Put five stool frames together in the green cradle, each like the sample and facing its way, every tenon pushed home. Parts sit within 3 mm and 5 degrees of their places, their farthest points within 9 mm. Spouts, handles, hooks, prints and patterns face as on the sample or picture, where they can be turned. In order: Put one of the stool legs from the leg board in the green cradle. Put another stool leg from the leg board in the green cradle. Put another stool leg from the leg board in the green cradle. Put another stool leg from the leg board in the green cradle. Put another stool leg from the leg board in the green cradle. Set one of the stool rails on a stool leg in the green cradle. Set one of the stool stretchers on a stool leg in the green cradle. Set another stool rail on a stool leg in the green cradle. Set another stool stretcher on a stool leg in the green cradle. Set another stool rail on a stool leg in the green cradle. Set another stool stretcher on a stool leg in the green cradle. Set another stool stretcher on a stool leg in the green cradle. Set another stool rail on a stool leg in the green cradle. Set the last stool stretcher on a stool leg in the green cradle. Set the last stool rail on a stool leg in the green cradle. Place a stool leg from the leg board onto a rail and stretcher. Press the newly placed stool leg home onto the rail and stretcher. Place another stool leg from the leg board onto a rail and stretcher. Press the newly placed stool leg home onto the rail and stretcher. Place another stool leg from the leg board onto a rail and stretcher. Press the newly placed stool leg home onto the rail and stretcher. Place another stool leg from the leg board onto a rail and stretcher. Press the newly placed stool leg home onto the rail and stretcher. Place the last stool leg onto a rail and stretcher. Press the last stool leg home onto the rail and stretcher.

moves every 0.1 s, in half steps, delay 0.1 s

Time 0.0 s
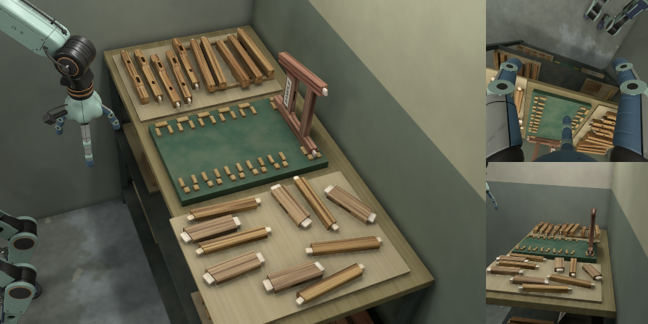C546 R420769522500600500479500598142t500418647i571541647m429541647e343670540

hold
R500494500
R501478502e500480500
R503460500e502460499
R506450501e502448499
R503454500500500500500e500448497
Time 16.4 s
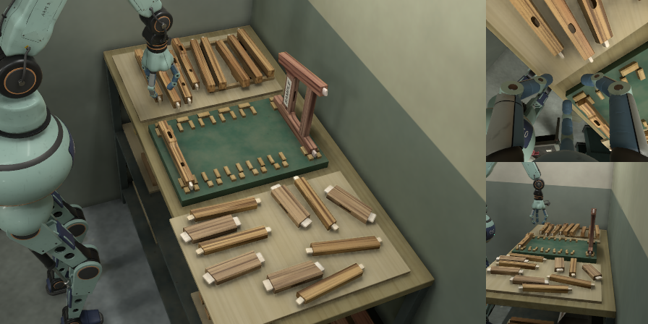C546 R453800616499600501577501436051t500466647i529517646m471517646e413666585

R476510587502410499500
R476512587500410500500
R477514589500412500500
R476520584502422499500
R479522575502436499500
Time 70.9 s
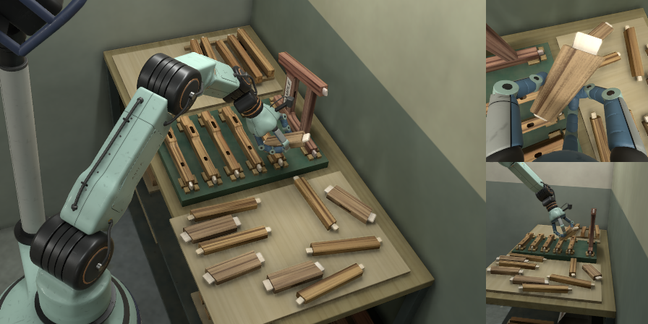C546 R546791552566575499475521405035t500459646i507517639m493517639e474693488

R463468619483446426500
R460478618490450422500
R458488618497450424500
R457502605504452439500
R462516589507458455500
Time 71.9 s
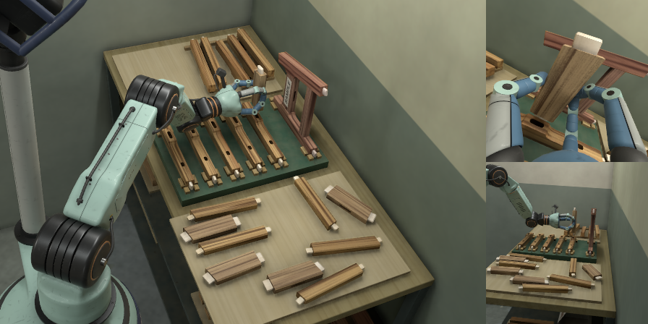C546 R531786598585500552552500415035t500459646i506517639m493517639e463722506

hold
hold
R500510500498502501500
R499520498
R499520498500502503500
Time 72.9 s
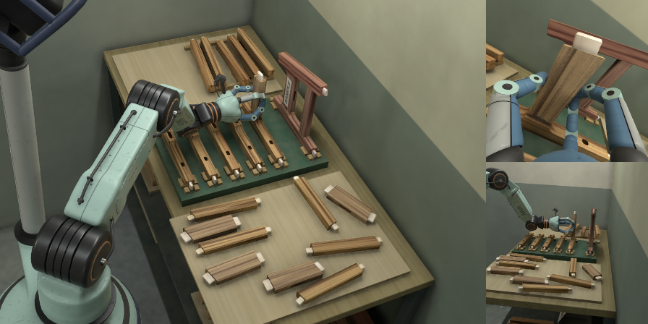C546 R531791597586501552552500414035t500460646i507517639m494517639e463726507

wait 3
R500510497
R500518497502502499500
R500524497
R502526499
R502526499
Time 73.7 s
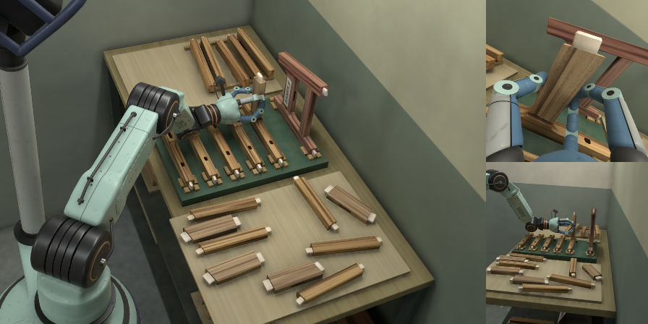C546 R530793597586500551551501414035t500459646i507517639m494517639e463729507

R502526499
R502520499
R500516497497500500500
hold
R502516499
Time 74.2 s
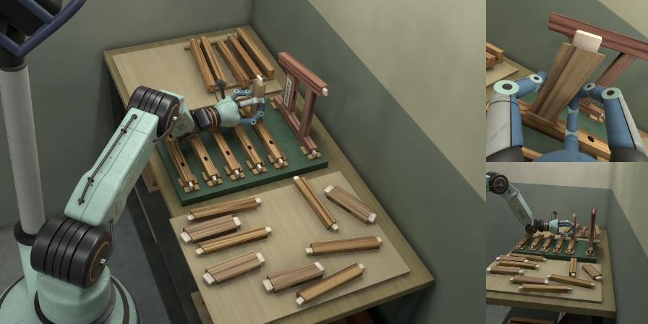C546 R531795597586499551551501414035t500459646i507516639m495517639e464731508

hold
hold
R502508499t500520495i492491495m506492496
R500500500t500501500i499500500m500500501
R500500500t500498500i502501500m498501500
Rt500496500i504501500m497501500
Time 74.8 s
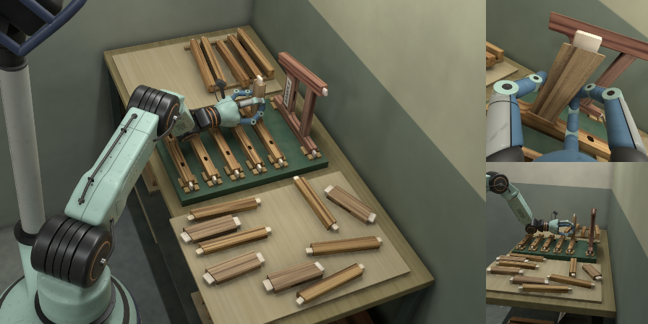C546 R531795597586500551551501414038t500458647i507518639m495518640e463731508

R501498502t500491499i518507503m482507503
Rt500482500i532514506m465513506
R500498500t500488500i533508506m466509506
Rt500498500i521503503m478503503
Rt500507500i509498501m491498501
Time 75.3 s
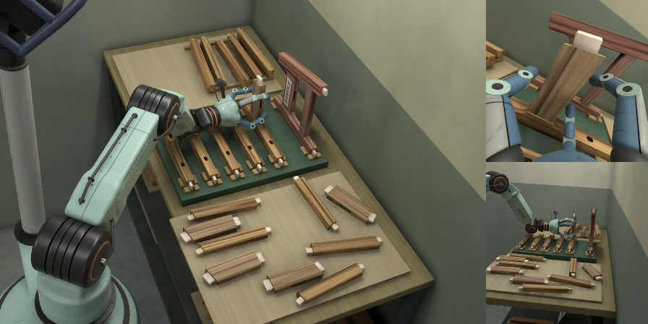C546 R531795597586500551551500414086t500442646i539528646m462528646e463730508

hold
Rm498499500
hold
Rm499500500
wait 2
R480500491
R459500479501500502500
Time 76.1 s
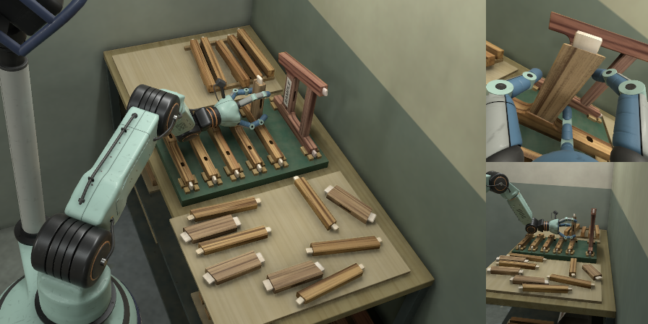C546 R531795597586500551551500414086t500449647i544526646m456526646e463730508

R454494460503504510500
R462490441512510521500t500506500i495496500m505497500
R486486426532522533500t500512500i490493500m511494500
R512488423551534543500t500512500i490494500m510494500
R525492427563542544500t500504500i495497500m505497500
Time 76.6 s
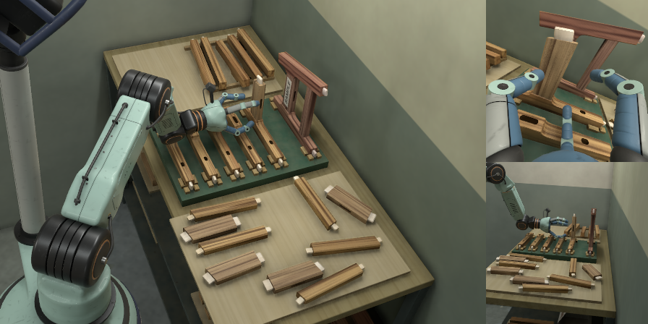C546 R522793584589507545543517412076t500454647i540523646m460523646e459717506

R529494432570546541500t500514496i482490495m517490495
R530496436571550535500t500505499i494497499m506496499
R534496438572552531500t500517496i481489494m519489494
R537498441573552525500t500495502i506504503m494503503
R537500444572554521500t500494502
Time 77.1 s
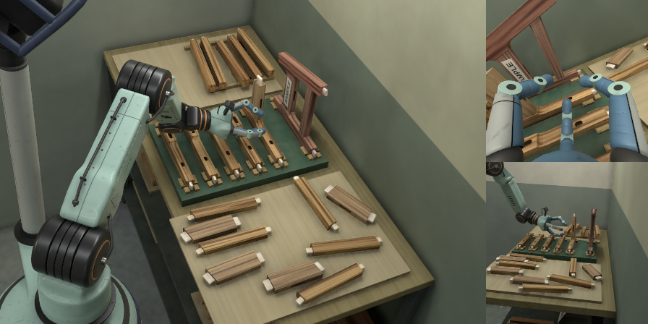C546 R530792565596522515493576435042t500469645i524514644m476514644e460709503

R536500447572556518500i511506503
R536500447571556514500m495503501
R539502450570556509500
R539502450570558507500
R540502451568560504500
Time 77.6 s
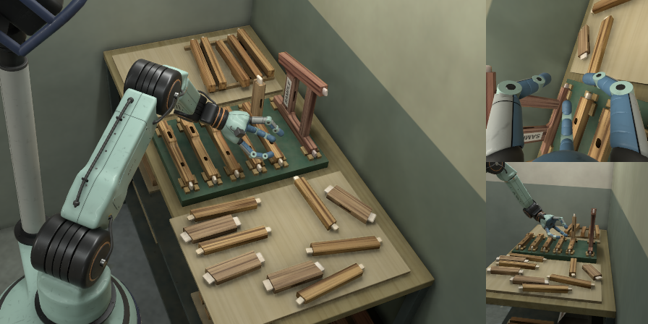C546 R540792550592537487464593508057t500463647i531518646m469518647e466707499

R539504453567562502500
R540504454565564500500
R541504453563564497500
R540504454560564494500
R541504456560566494500
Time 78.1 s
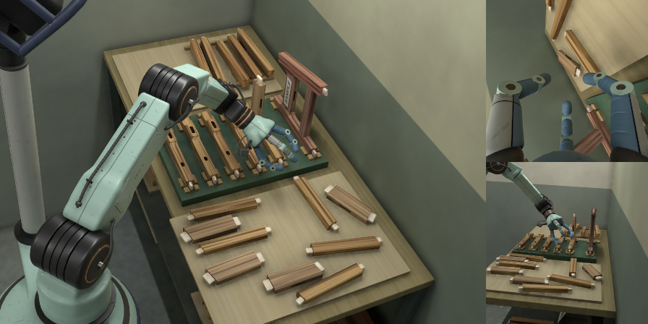C546 R551794536576554465489564576057t500463647i532518646m468518647e475706495

R541504456559570493500
R541506456555570491500
R541508456554572489500
R543508454554574489500
R544506456551574489500
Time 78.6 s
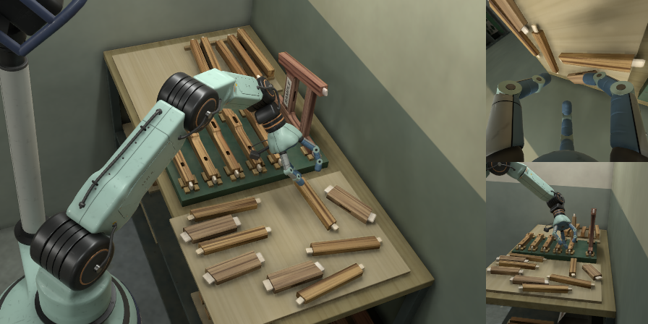C546 R561796524555571456549516586057t500463647i532518646m468518647e485707489

R544506456548574489500
R541510456545576489500
R541510456544578490500
R544510456542580491500
R545510455539580491500
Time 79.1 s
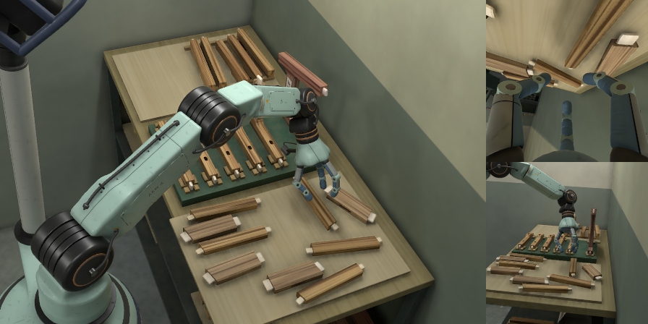C546 R572798512532586461593480531058t500463647i532518646m468518647e497709480

R545512455538582492500
R544512456538582492500
R544514456536582493500
R544514456533584496500
R545516457533584499500
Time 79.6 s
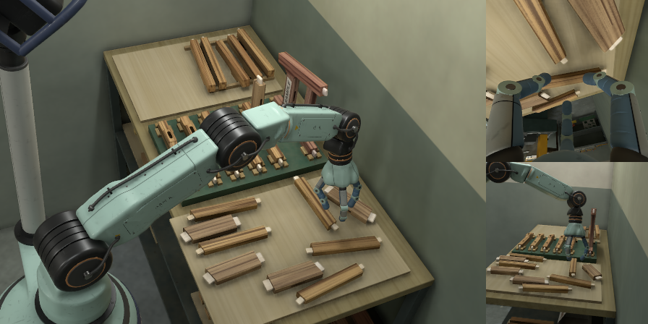C546 R584802501513596477583477450058t500463647i532518646m468518647e508713468

R547520456531582500500
R548522455528574500500
R547526456523564499500
R534528469514542499500
R520530483507520499500
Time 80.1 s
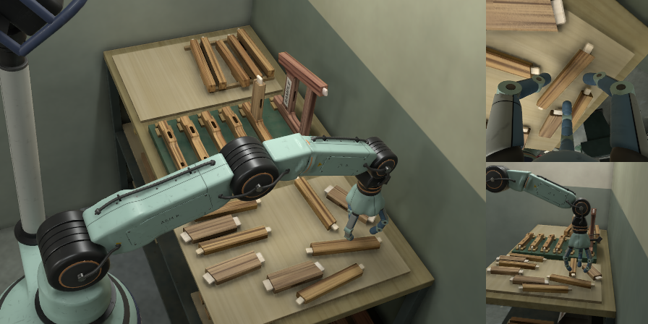C546 R596808490504600498528497404058t500463647i532518646m468518647e517722456

R508518494503506500500
hold
hold
hold
R500502500
hold
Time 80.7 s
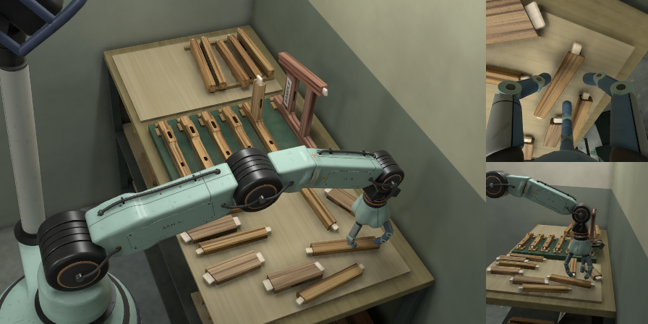C546 R599811487504600501519500402058t500463647i532518646m468518647e519726454

hold
hold
R492522496500500503500
R485544494499500506500
R486552496498500504500
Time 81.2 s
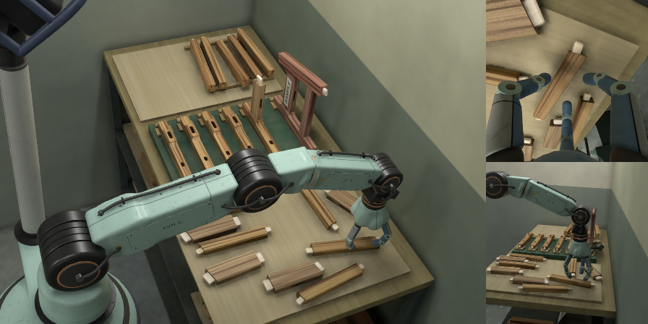C546 R598815487502600501519500402058t500463647i532518646m468518647e519726454

R493544498498500504500
R497530500
R500510500500500500500
hold
Rt500506500i495497500m505497500
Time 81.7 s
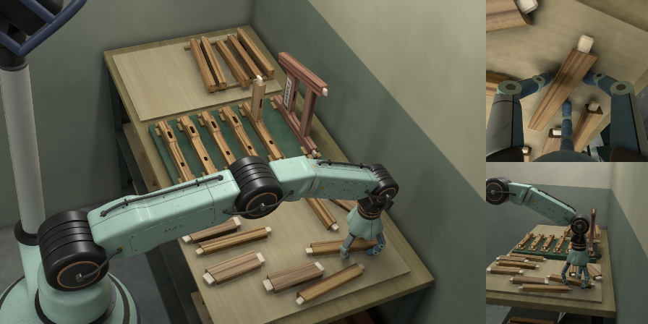C546 R596822486500600500519500402058t500463647i532518646m468518647e520732455

Rt500512500i490494500m510494500
Rt500512500m511494500
Rt500499500i490494500m510494500
R500502500t500511495i488492494m512492494
Rt500524489i476484485m524484485
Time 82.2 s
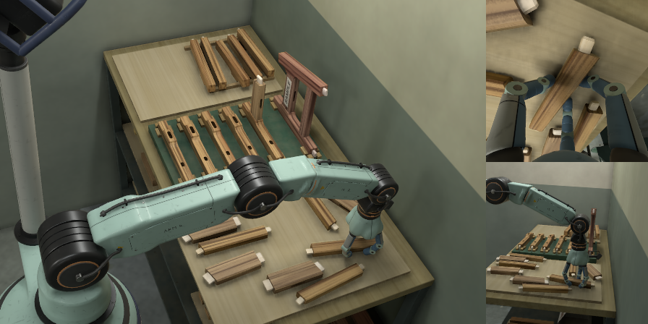C546 R596822486500600500519500402039t500469647i522514647m478514647e520732455

Rt500534482i471481478m529480477
Rt500532483m525481480
Rt500534482i481482484m519482484
Ri484482486
Rt500534483
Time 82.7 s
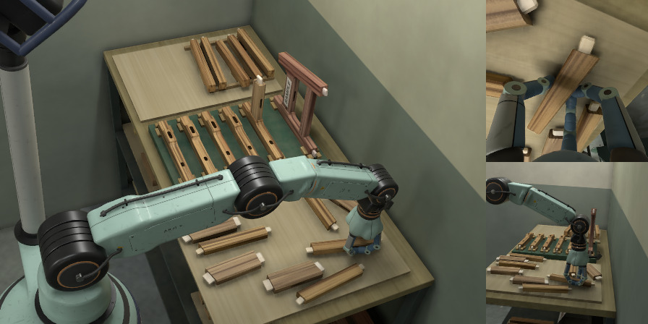C546 R596823487500600500519500402021t500471646i506512639m494512639e520732455

R500496500
R500478500
R497456505502498499500
R482440528508494494500
R462432555514490486500
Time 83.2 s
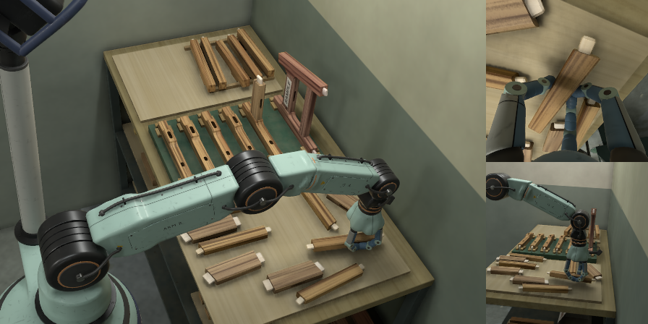C546 R596817488501600501520501402021t500472646i506512639m494512640e519728455

R444430577522486474500
R435434590528484464500
R431440596530484457500
R431446599530484455500
R429448600529486453500
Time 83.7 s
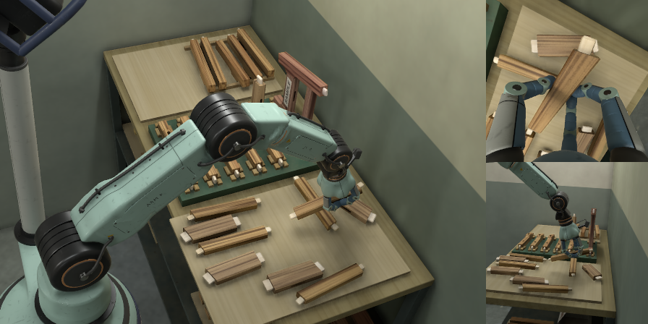C546 R581799511529592526536514408021t500472646i506513639m494512640e503694458

R429450600526488450500
R431452601525490446500
R431452604524490444500
R430452610522492442500
R432456609523494440500
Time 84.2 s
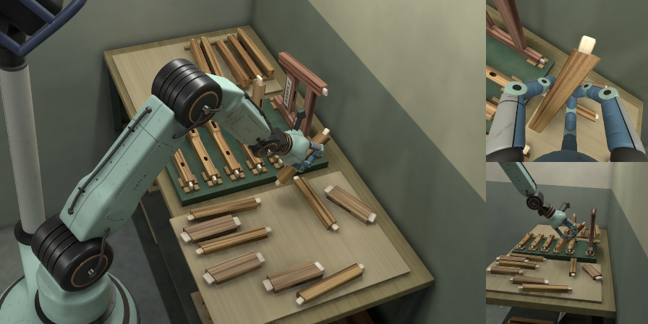C546 R562784539563560549553513416021t500472646i506513639m494512640e486680465

R433460607523496437500
R433464607524498438500
R437476599523500447500
R450488583520502458500
R469506554512500474500
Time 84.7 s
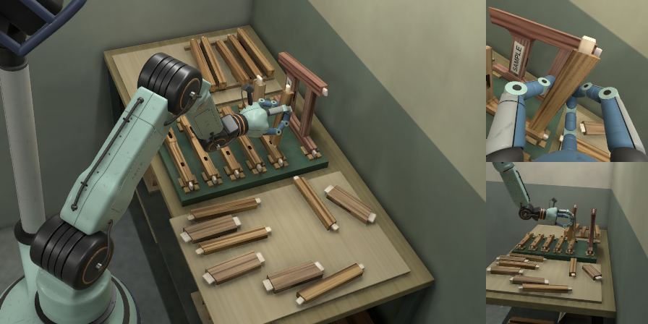C546 R545774567581510557558501418021t500472646i505513639m494512640e476692485

R486520527507498489500
R496516508
R500506503
hold
hold
hold
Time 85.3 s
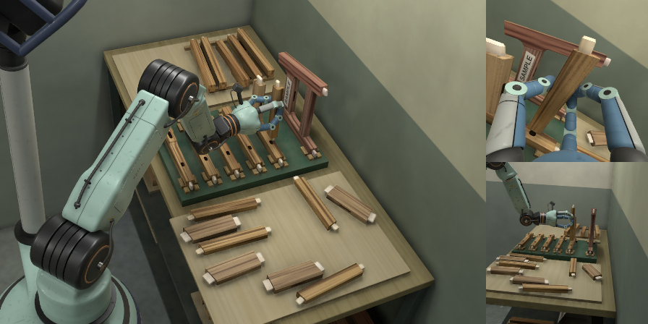C546 R542776572581501558558500419021t500472646i505513639m494512640e474701493

R500508500500502500500
R500514500500504503500
R498516501
R498512501
R500512500
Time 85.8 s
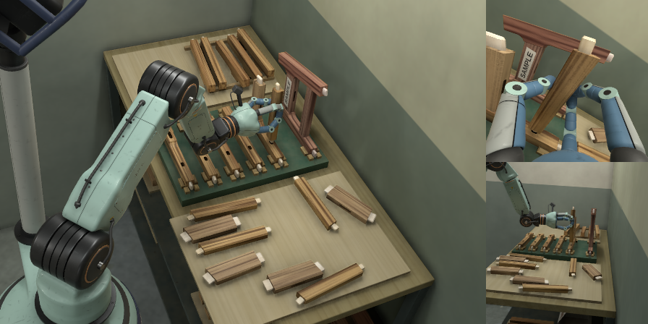C546 R541779572582502557557500418021t500472646i505513639m494512640e474703494

R500510500
R501506502
hold
R500502500
hold
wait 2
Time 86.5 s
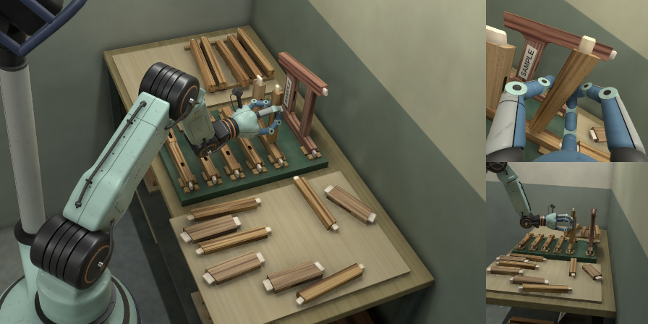C546 R542781572582502557557500418021t500472646i506513639m494512640e474705495

R500508500
R500516497502500499500
R500518497
R502520499
R500520500
R500520500
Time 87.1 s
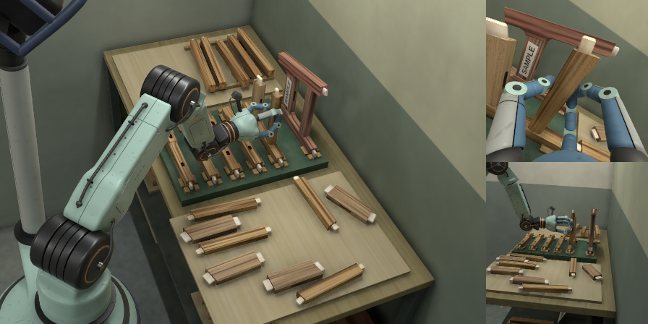C546 R542784572582501557557501418021t500472646i506513639m494512640e475708496

hold
hold
R502516499
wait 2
R500506500t500530485i484487488m515487487
R501500502t500516493i498495498m501496498
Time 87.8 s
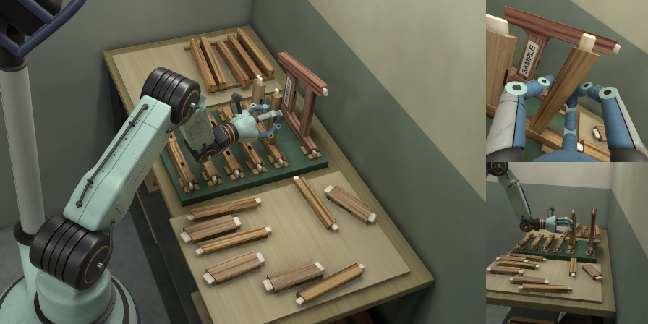C546 R542785572582500557557501418021t500472646i506512640m495512640e475709496

R501500502t500498499i516506505m483506505
R500500500t500491501i524509507m476510507
Rt500490501i526509507m473510507
Rt500492501i519503503m480502503
Rt500498500i507499501m492498501
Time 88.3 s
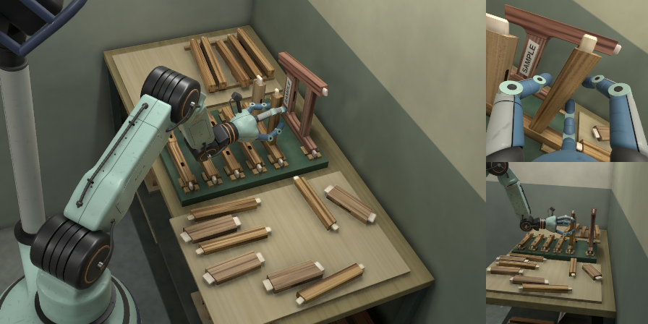C546 R542785572582501557557501418057t500463647i529521647m472522647e475708496

Ri501497500m499497500
hold
hold
hold
R482500491t500494500i505503500m495502500
R459500482497500500500t500489500i509506500m491505500
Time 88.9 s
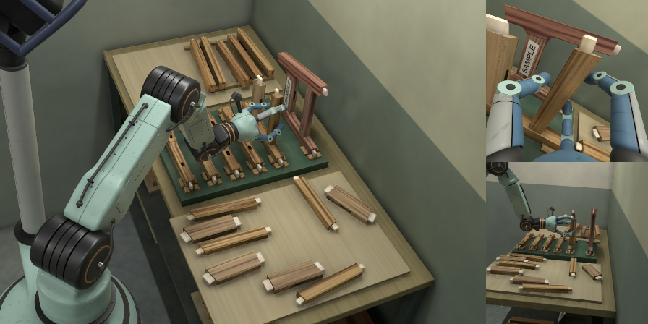C546 R541784572582501557557501418059t500462647i533519647m467519647e475708496

R436500467480494501500
R423502454460486499500
R435506437439480496500
R454510429426474492500
R473514421420470488500
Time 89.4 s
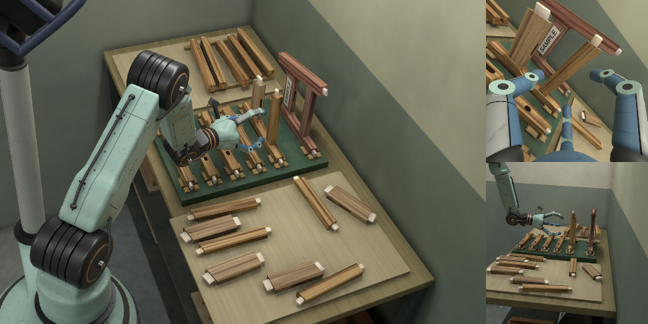C546 R525786560576520562565472429080t500452647i541524647m459524647e469695491

R487518415420468485500
R494518411420466485500
R497518409423462486500
R498520406426458486500
R498520406427454487500
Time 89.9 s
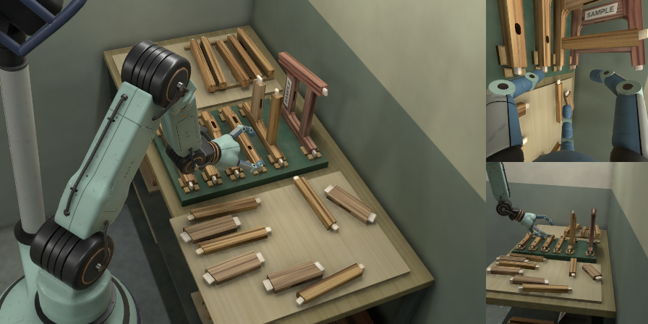C546 R522791537562554558571430489080t500452647i541524647m459524647e471677474

R498520406430448488500
R495518406434446490500
R493520404435442491500
R492520405438438494500
R490520407441436497500
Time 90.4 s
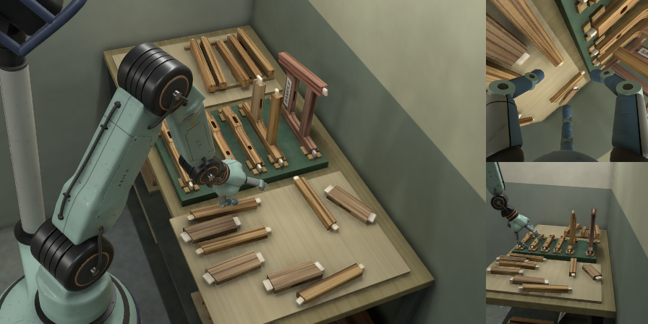C546 R520797511543579543547439564080t500452647i541524647m459524647e472668458

R489520408443436500500
R487520412449436504500
R488520416454436507500
R490520422459440510500
R491518432467446514500
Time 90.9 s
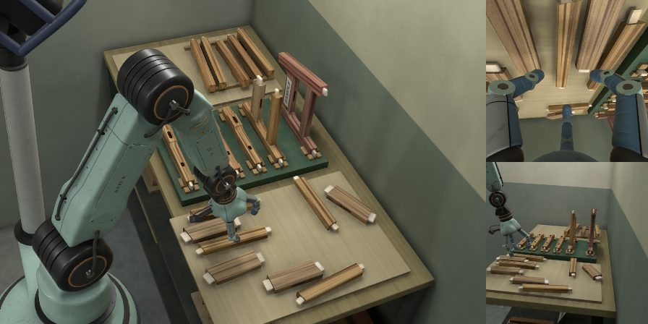C546 R515803487523595521496479598080t500452647i541524647m459524647e473664449

R490518438472450516500
R486522436474452516500
R483528436476458518500
R487530453483472514500
R494528477490488510500
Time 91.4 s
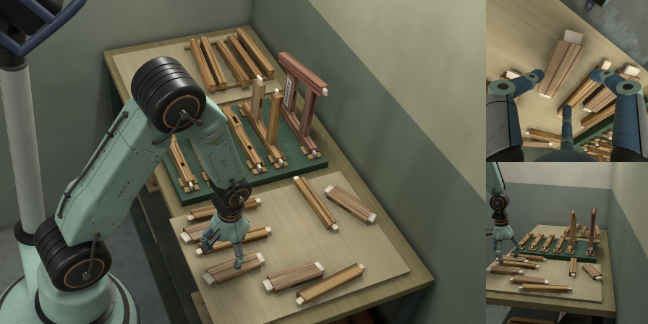C546 R511809469503600503456499590080t500452647i541524647m459524647e479666447

R498518494
hold
hold
R500500500
hold
hold
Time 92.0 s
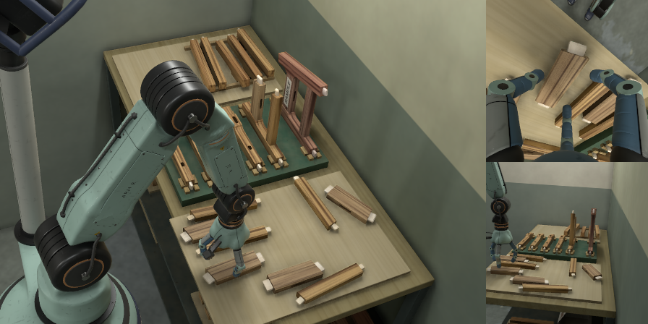C546 R511812467500600500454500589080t500452647i541525647m459524647e483669448

R509518505
R519538510
R517546512
R511540507
R504524502
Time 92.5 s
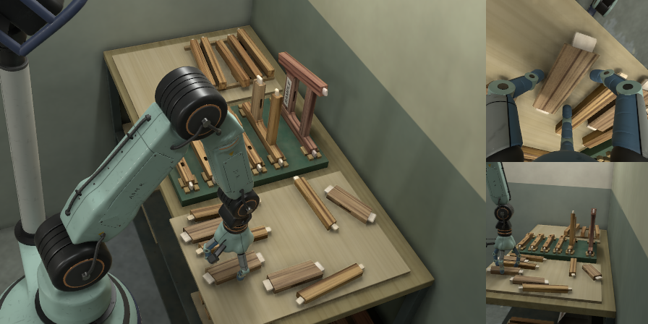C546 R514820469499600500454500589080t500452647i541525647m459524647e488674451

hold
hold
Rt500506500i495497500m505497500
Rt500512500i490494500m510494500
Rt500512500i490493500m510494500
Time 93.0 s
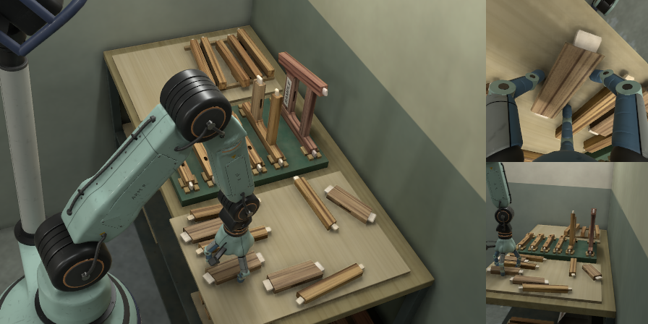C546 R514822469500600500454499589075t500455647i539523647m461523647e490677453

Rt500501500i489493500m511494500
Rt500506498i494495498m507495498
Rt500521494i480487492m520486492
Rt500534487i470481483m530480482
R500500500t500537485i470478482m530478481
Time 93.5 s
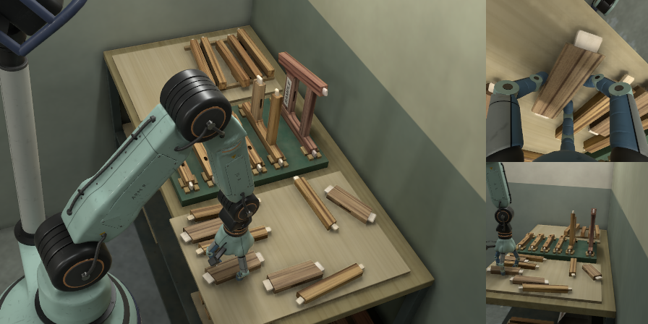C546 R514822469500600500454499589051t500460647i524519645m476518645e490677453

Rt500541482i479476485m522476484
Rt500538485i482479487m518479487
Ri485480488
hold
hold
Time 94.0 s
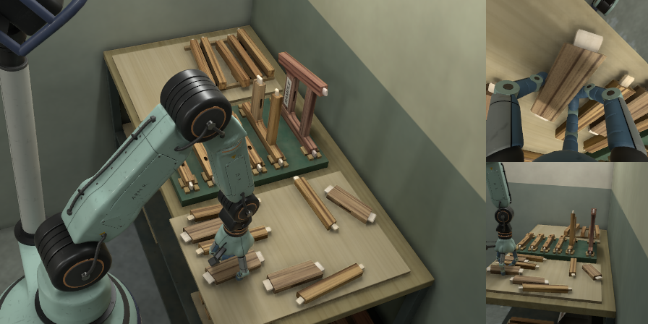C546 R514822469500600500454499589035t500460647i507517639m493517639e490677453

R500478500
R498456504500502497500
R496436524510516490500
R495426548520532481500
R495432572531550477500
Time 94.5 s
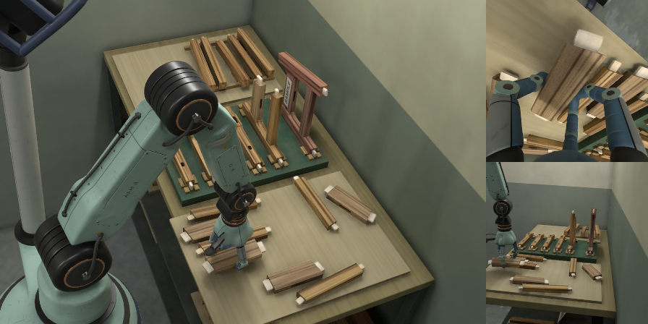C546 R514812473505600505461497592035t500460647i507517639m493517639e484671450

R493444589540564480500
R495458595543566486500
R497464596544564490500
R496464605549562493500
R494466612556564498500
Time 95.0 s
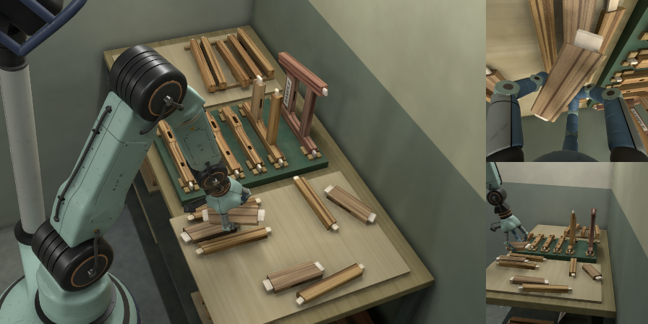C546 R513799497531590530514465592035t500460647i507517639m494517639e470663450

R496470615559564503500
R499474615561562504500
R499476615563560507500
R498478616566558510500
R499482615567554512500
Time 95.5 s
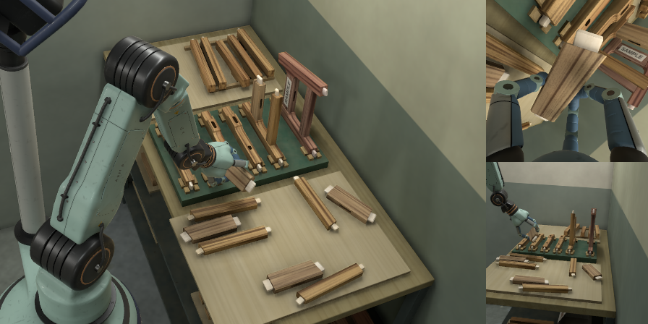C546 R513790528551569551558429539035t500460647i507517639m494517639e466667462

R499484612570552512500
R501486608571548511500
R501488608574544511500
R503492607577542512500
R503494604577538512500
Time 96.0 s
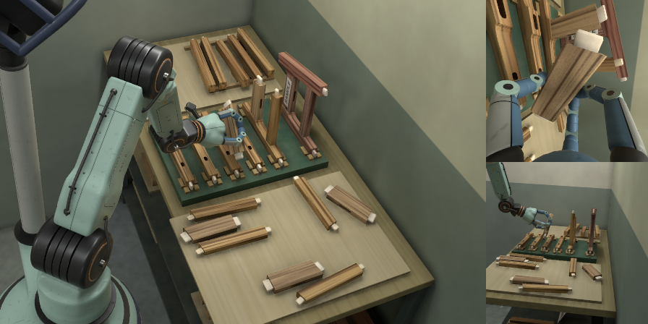C546 R513785558570540559568438461035t500460647i507517639m494517639e462679481

R502496600577534509500
R501500595579532507500
R500506591575526506500
R502512584562518503500
R501520561543510501500
